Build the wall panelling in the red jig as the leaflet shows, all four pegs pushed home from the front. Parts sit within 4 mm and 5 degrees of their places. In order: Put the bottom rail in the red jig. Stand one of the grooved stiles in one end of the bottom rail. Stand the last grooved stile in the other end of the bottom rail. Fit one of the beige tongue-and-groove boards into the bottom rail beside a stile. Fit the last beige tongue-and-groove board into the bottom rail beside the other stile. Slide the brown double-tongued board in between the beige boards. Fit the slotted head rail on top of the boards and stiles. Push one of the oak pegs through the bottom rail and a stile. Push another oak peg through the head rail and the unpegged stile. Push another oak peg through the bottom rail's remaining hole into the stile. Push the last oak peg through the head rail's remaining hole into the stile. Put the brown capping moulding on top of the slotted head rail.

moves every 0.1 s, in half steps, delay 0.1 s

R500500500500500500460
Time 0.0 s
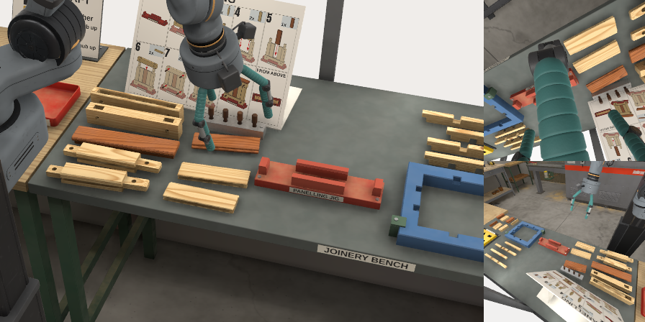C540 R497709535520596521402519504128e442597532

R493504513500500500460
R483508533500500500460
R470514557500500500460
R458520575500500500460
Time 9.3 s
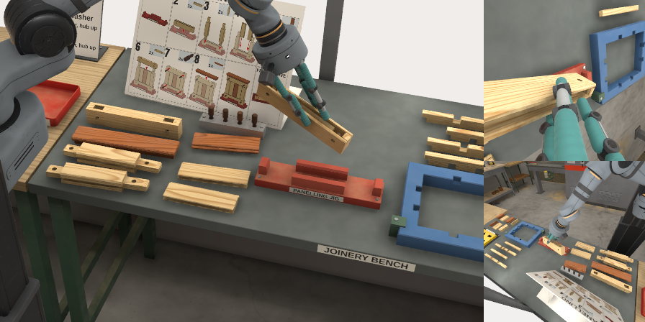C540 R546738578553584486580457542036e471633571

R542534472467466483500
R534538474468470485500
R522536484476478489500
R511528488483486492500
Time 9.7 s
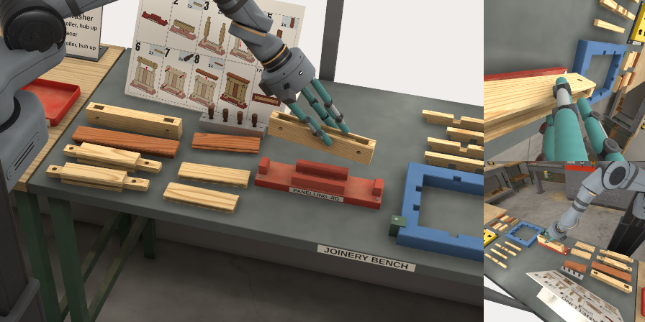C540 R554744573564575483563462568036e473643572

R503514495493492496500
R501504496498498498500
hold
hold
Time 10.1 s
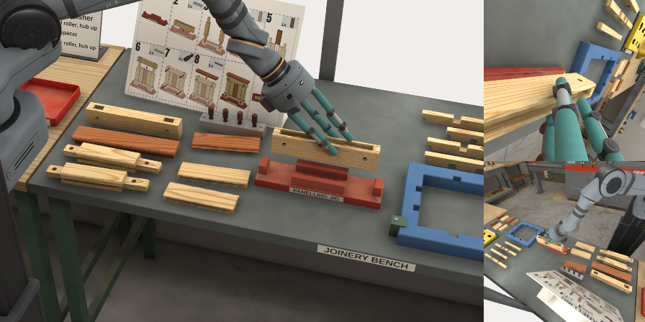C540 R555749572568571482556465575036e473648572

R500498500
hold
R492502490
R480506476500500502500
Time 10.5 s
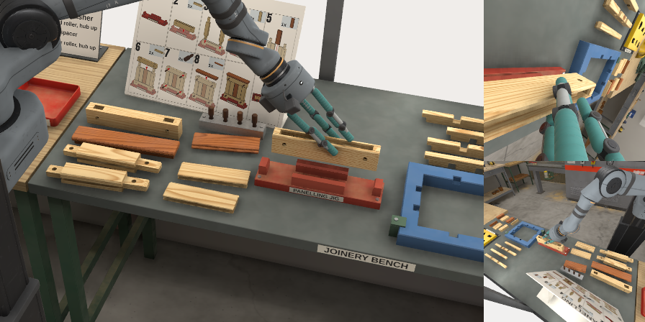C540 R555748571568571482556465575036e473648572

R473508470
R473508470
R480506480
hold
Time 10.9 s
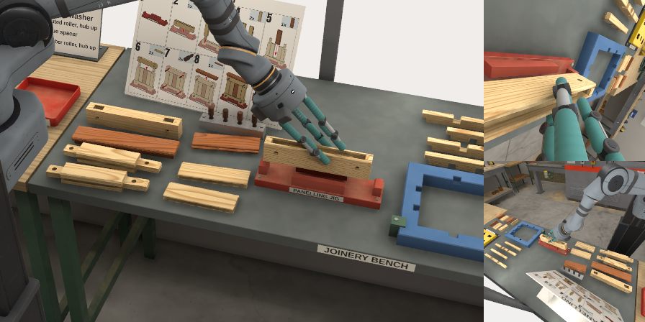C540 R550750565568571482556465575036e470647569

R498500498
hold
R500500500500502500500
hold
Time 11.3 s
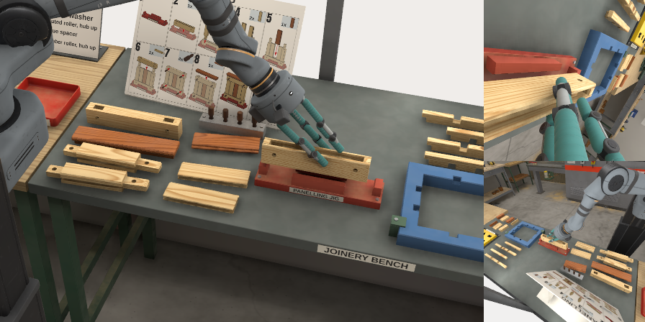C540 R550750565568571482557465574036e470647569

hold
hold
R500502498
R500506498
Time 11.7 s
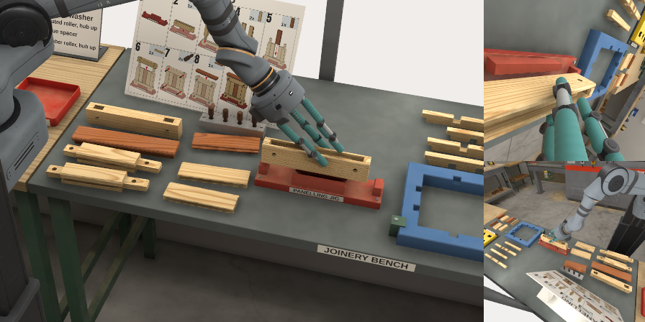C540 R550751565568571481557465574036e470647569

R500510500
R500510500
R500510500500498500500
R498510500
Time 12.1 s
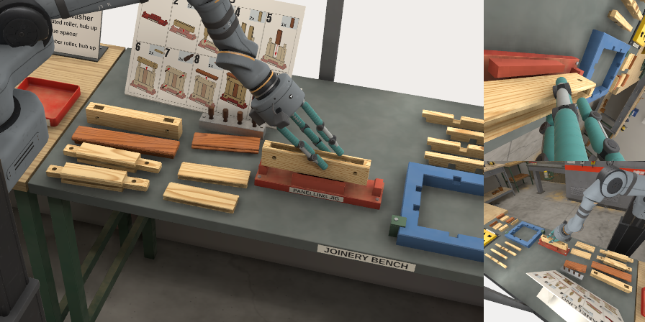C540 R550753565568571482557465575036e471649569

R498512500
R500512500
R500512500
R500510500
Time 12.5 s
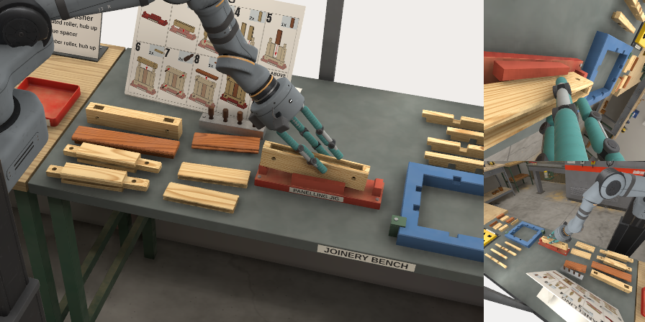C540 R550755565567572482557465575036e471651569

R500510500
R500512500
R500518500498500500500
R500522500
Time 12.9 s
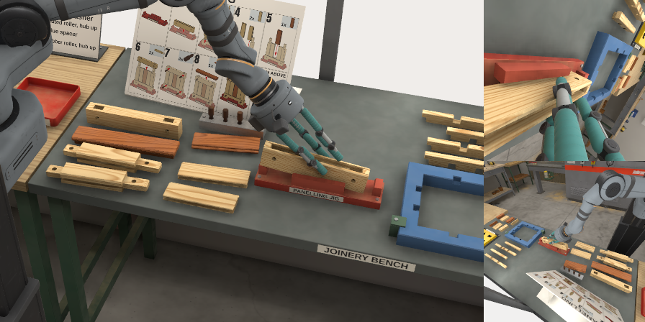C540 R550756565569570482556465575036e471653569

R504504501500500500500
R502504500500500502500
hold
hold
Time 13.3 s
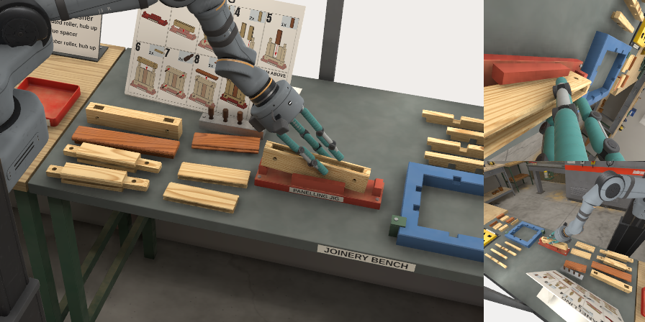C540 R550756565569570481556465575036e471653569

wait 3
R498506500
R498510500
R500516500
R500520500
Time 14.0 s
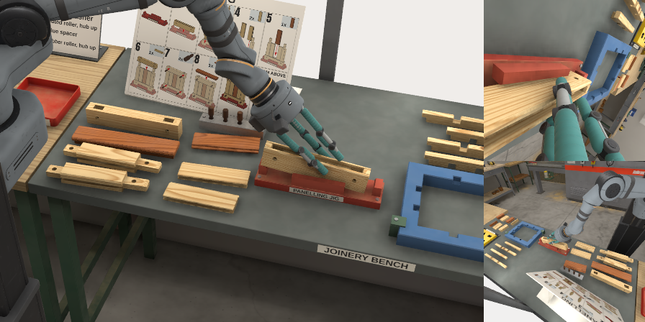C540 R550756565569570481556465575036e471653569

R500526500
R500528500501500504500
R500530500
hold
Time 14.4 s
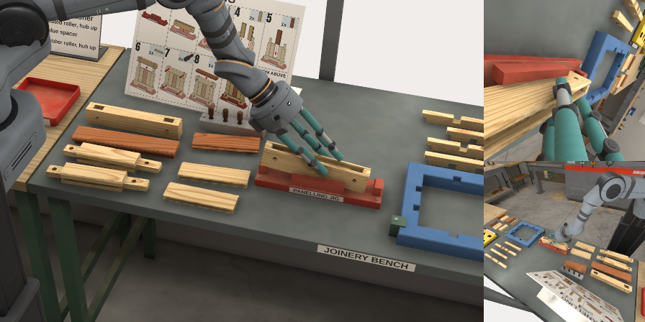C540 R550756565569570482556464575036e472654570

hold
R500526500
R500522500
R500518500
R500512500
R500506500500500502500
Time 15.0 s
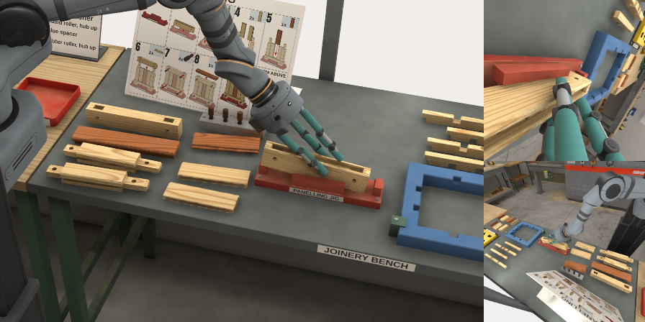C540 R550756565569570482556464575036e471654569

R500502500
R500496500
R500492500
R500488500
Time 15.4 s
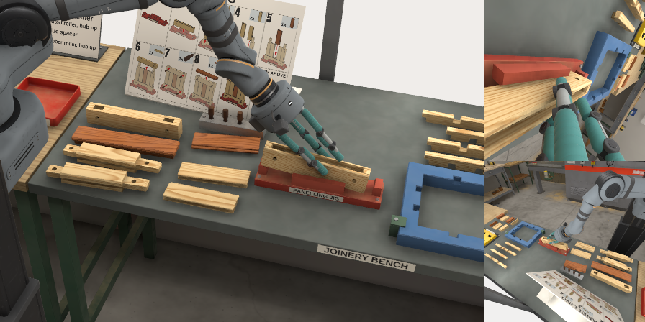C540 R550756565568570481556465575036e471653569

R498486500500500498500
R498486500
R500488500500500500500
R500488500
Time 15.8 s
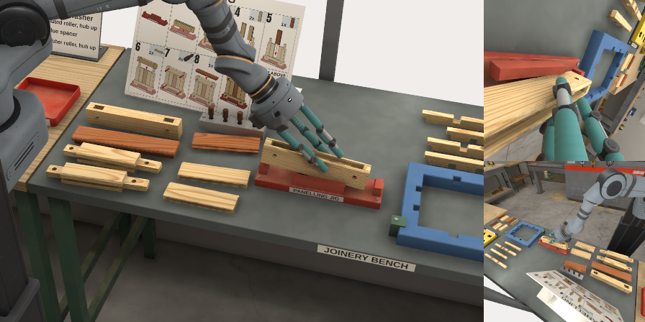C540 R550754565569570482556464575036e470651569

R500488500
R500488500500500502500
R500488500
R500488500
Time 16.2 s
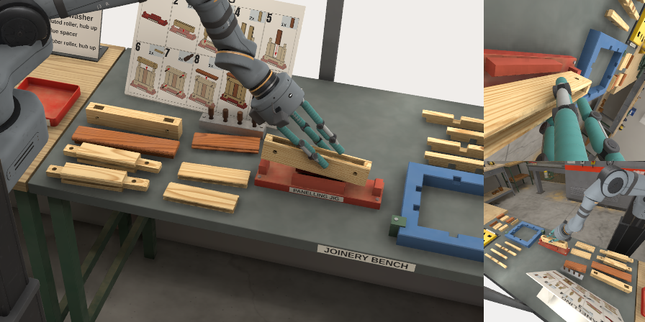C540 R550751565568570481556465575036e470648569

R500490500
R500488500
R502490502
R503494505
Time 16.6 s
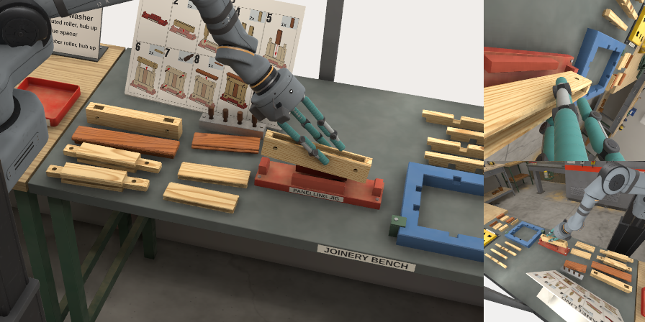C540 R550749565568571481557465575036e470646569

R507498507
R508498510
R508498510
R506498509
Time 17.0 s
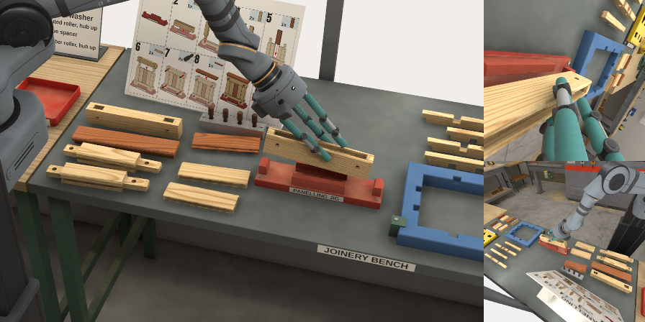C540 R552748566568571481557465575036e471646570

R506500509
R506500509
R506498509
R506498509
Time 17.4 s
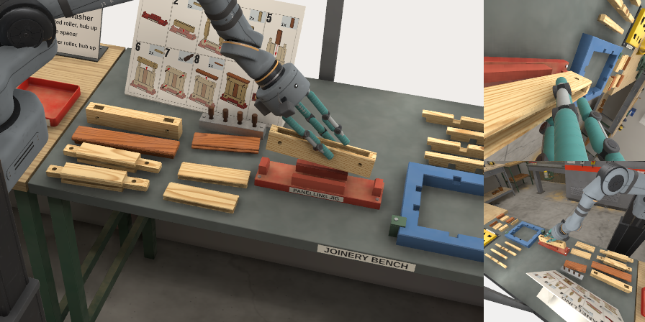C540 R553748568568571481557465575036e471647571

R506500509
R507500507
R507500507
R506500509
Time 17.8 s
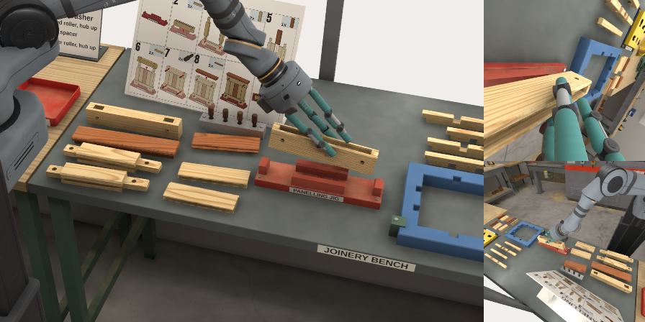C540 R555748570568571481557465575036e472648572

R503500507
hold
hold
hold
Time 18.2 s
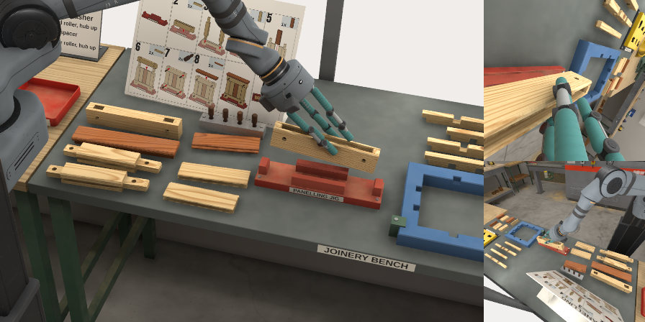C540 R555748571568571481557465575036e472648572

hold
R489504483499500494500
R478510469497500487500
R472512468497500485500
R477510475496500489500
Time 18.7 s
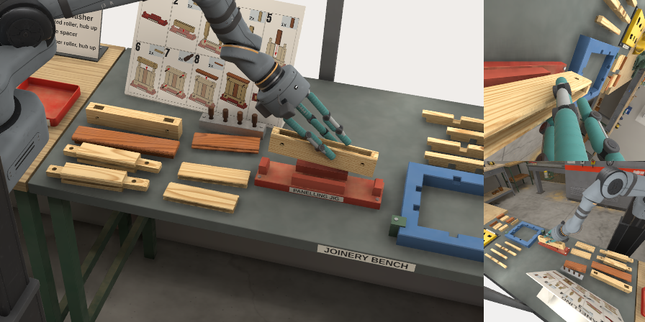C540 R553749568572567481555463575036e470650571

R487508485497500493500
hold
hold
hold
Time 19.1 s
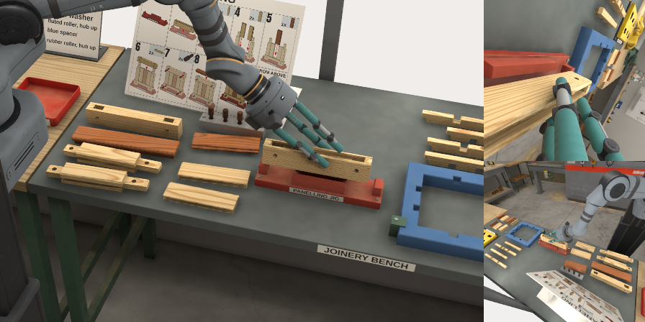C540 R550751564576562480552461576036e468652571

hold
R500504500
R500508500
R500510500
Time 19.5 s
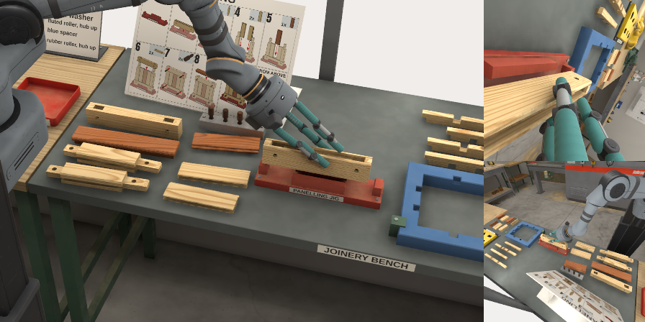C540 R550752565575563480552461576036e468653571

R500510500
R500510500
R500510500
R498512502
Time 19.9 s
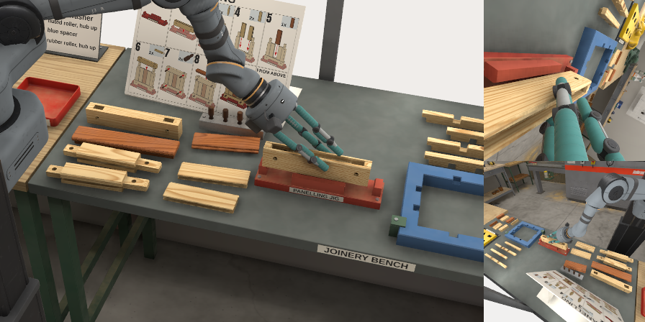C540 R550754564575563480552461576036e468655571

R498512502
R500512500
R500512500
R500510500
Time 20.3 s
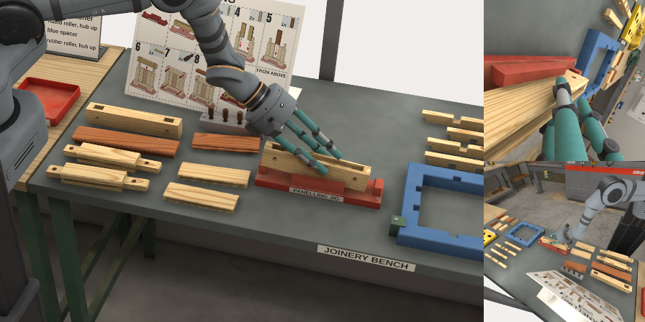C540 R550756565575563480552461576036e469657571

R498514500
R500518502
R500522502500502502500
R500524502
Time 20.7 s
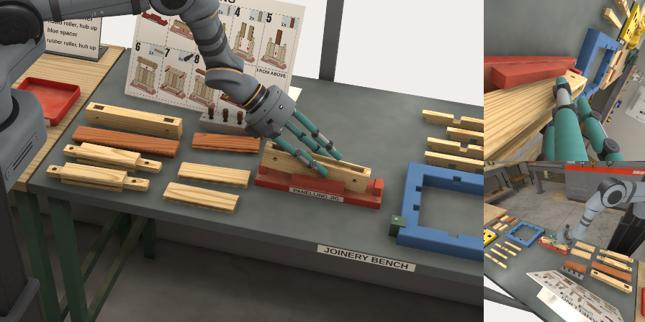C540 R550756565576561480552460576036e469659571

R502504500500500502500
hold
hold
hold
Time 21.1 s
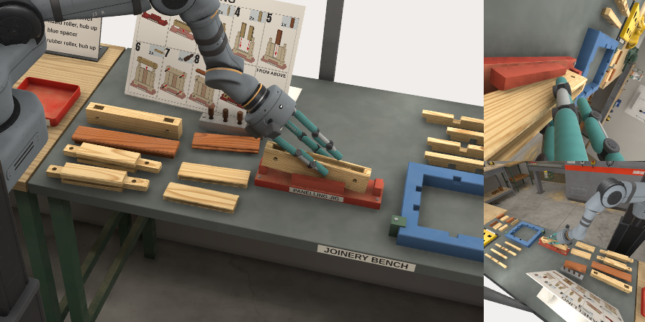C540 R550756565576561479552461576036e469658572

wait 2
R498504500
R498508500500500502500
R500514500
R500518500
